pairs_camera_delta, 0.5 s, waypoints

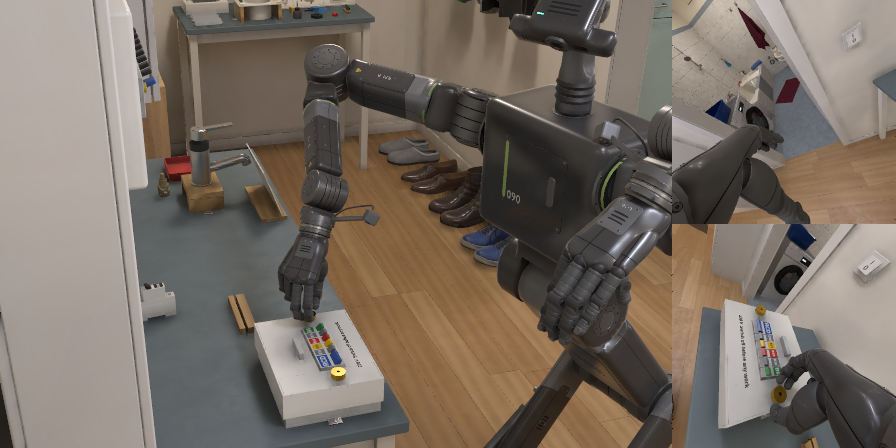R -48 159 1670, 0 89 46, -38 42 -82, 28, tips 15 25 124, 24 69 125, 6 68 125, -10 41 66, -21 39 59. L 286 98 1018, -1 89 45, 85 -23 46, 96, tips 15 12 123, 21 -106 124, 4 -106 125, -13 -107 122, -28 -104 102. Base. Camera 991, 1 -89 -45

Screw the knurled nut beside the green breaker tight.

R: position x=-2 y=+2 z=-1 rotation rx=+0.3 ry=-29.3 rz=-14.8 grip=+1 thumb thumb_x=+0 thumb_y=+0 thumb_z=+0 index index_x=+0 index_y=-1 index_z=+0 middle middle_x=+0 middle_y=-1 middle_z=+0 ring ring_x=+0 ring_y=-1 ring_z=+0 little little_x=+0 little_y=+0 little_z=+0 | L: position x=+0 y=+1 z=-1 rotation rx=+0.1 ry=+0.0 rz=+0.0 | base forward=+0 left=+0 turn_left=+0.0
